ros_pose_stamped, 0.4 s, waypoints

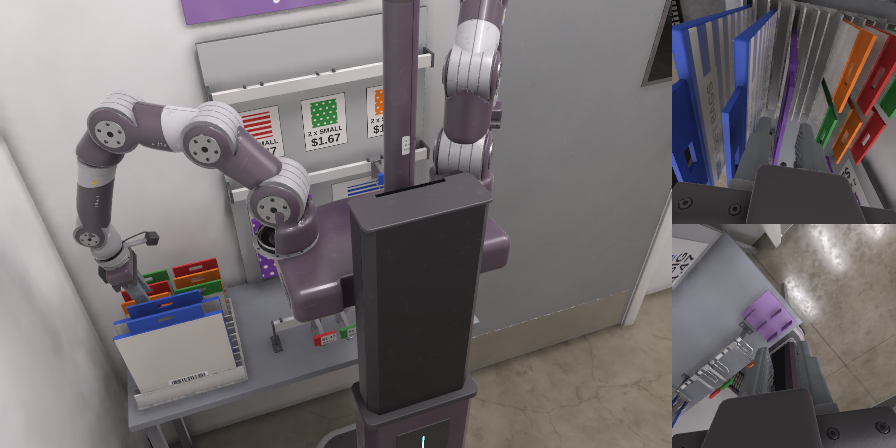R 278 -354 463, 0 0 -100, -49 -87 0, 26. L 235 516 305, 8 -19 -98, 100 -3 9, 26. Base. Camera -790 313 1184, 77 -20 -61, -30 -95 -6
right_pose: {position: {x: 0.2783, y: -0.3536, z: 0.4627}, orientation: {x: 0.967, y: -0.254, z: 0.000, w: 0.002}}
right_gripper: {position: 0.0256}
left_pose: {position: {x: 0.2348, y: 0.5159, z: 0.3051}, orientation: {x: 0.715, y: 0.691, z: -0.035, w: 0.095}}
left_gripper: {position: 0.0261}
base: {forward: 0.0000, left: 0.0000, turn_left: 0.000}

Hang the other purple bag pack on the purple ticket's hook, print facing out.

right_pose: {position: {x: 0.2786, y: -0.3544, z: 0.4624}, orientation: {x: 0.967, y: -0.254, z: 0.000, w: 0.002}}
left_pose: {position: {x: 0.2401, y: 0.5162, z: 0.2665}, orientation: {x: 0.713, y: 0.695, z: -0.028, w: 0.093}}
base: {forward: -0.0002, left: -0.0001, turn_left: 0.000}
